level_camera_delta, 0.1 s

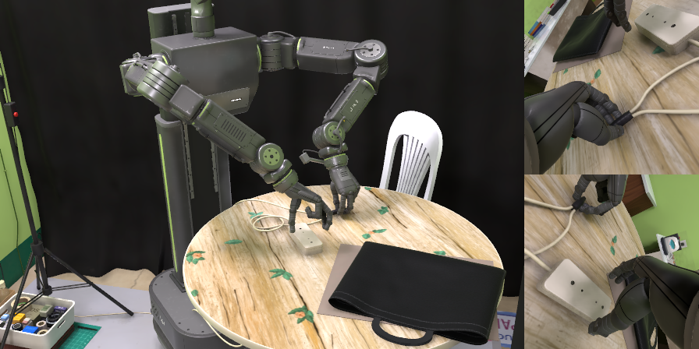R 82 748 1300, 3 94 -34, 98 4 18, 70, tips 13 -2 104, 20 80 105, 5 81 105, -8 34 55, -18 33 50. L 176 787 1456, -4 99 10, -44 -10 89, 8, tips 13 -28 104, 21 -48 105, 5 -49 105, -9 -36 47, -18 -35 43. Camera 1530, -2 42 91, 100 4 0

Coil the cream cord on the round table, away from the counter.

R501523491495492503499t500499500i500501500r500500500l500500500 L500500500500500500492t503480492i497511495m500508496r500500500l500500500
